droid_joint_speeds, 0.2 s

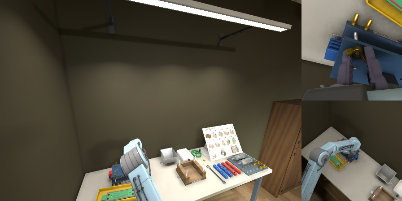R joints -22 59 -32 69 12 70 115, 701 80 95, 0 0 -100, -56 83 0, 19. Torso joints 582. Base. Camera 30 158 773, 94 -27 -21, -28 -96 0

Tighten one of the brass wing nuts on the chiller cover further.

[0.17, -0.05, 0.34, -0.09, -0.33, -0.05, -1.06, 0.52, 0.000, 0.000, 0.000, 0.00]
